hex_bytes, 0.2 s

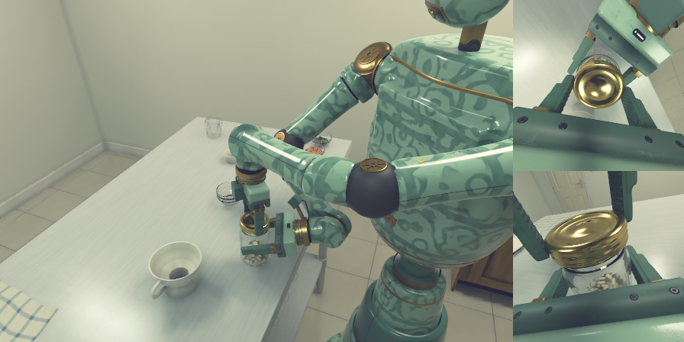R -45 629 669, -98 18 8, 8 0 100, 76. L -29 567 667, -1 100 0, 33 0 -95, 72. Camera 729, -2 54 84, 100 4 0

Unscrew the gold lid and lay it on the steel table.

7FC80E80976780482C6707FF7FB7FF8017FA2A56FA
